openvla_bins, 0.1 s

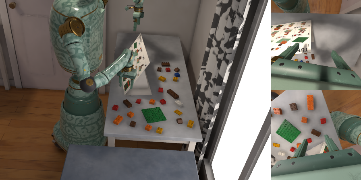R -57 -28 1842, -7 80 60, -96 -21 16, 58. L 10 -479 2237, -8 80 60, 22 -57 79, 110. Base. Camera 1265, 7 -80 -60

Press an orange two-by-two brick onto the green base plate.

128 128 128 128 128 128 135 128 128 128 128 128 128 255 137 126 125
